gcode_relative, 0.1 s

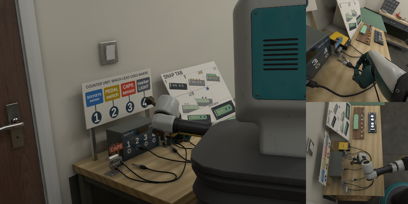R 407 -492 48, 29 -13 -95, -39 -92 1, 0, tips 18 37 107, 20 51 108, 7 45 63, -10 42 57, -22 41 52. Base. Camera -61 731 540, 39 -89 -24, -92 -39 -7

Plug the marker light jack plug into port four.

G91 G1 X5.3 Y-4.8 Z-7.1 A0.2 B0.1 C-0.3 S0.0
M100 (thumb) 0.0 1.0 -0.5
M100 (index) 0.5 -1.4 -0.7
